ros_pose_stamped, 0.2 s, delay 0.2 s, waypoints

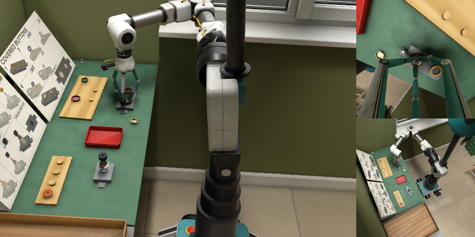R 393 -368 38, 1 0 -100, 0 -100 0, 15, tips 0 -12 199, 13 8 200, -13 7 199. Base. Camera 152 1111 1120, 1 -78 -62, -100 -5 4
pose: {position: {x: 0.3925, y: -0.3683, z: 0.0384}, orientation: {x: -1.000, y: -0.001, z: -0.004, w: 0.001}}
gripper: {position: 0.0153}
thumb: {thumb_x: 0.0000, thumb_y: -0.0125, thumb_z: 0.1990}
index: {index_x: 0.0130, index_y: 0.0077, index_z: 0.1995}
middle: {middle_x: -0.0128, middle_y: 0.0072, middle_z: 0.1993}
base: {forward: 0.0000, left: 0.0000, turn_left: 0.000}

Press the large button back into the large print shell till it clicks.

pose: {position: {x: 0.3816, y: -0.3488, z: 0.0684}, orientation: {x: -0.998, y: 0.064, z: -0.004, w: 0.002}}
gripper: {position: 0.0472}
thumb: {thumb_x: 0.0000, thumb_y: -0.0281, thumb_z: 0.1992}
index: {index_x: 0.0263, index_y: 0.0152, index_z: 0.1993}
middle: {middle_x: -0.0259, middle_y: 0.0148, middle_z: 0.1991}
base: {forward: 0.0000, left: 0.0004, turn_left: 0.000}
